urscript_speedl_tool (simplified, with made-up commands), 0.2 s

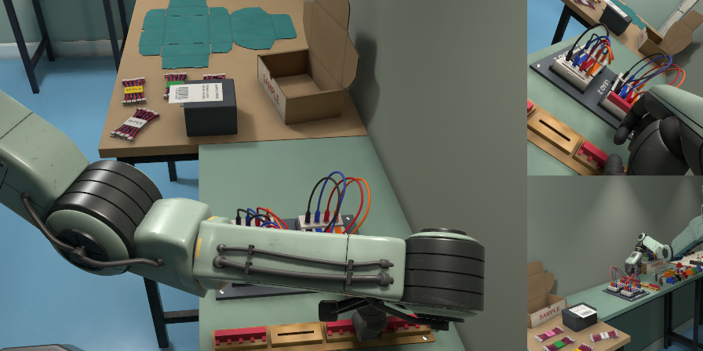R 131 586 416, 0 100 0, -10 0 100, 6, tips 22 38 128, 24 75 131, 8 53 89, -13 48 80. Base. Camera 633, 0 64 77, 100 -1 0

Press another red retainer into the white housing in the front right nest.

speedl(in_tool([-0.033, -0.002, -0.015, -0.12, -0.10, 0.26]), a=5)
rq_move(241)
set_thumb([0.000, 0.000, 0.000])
set_index([0.000, 0.000, 0.000])
set_middle([0.000, 0.000, 0.000])
set_ring([0.000, 0.000, 0.000])
set_base([0.000, 0.000, 0.00])
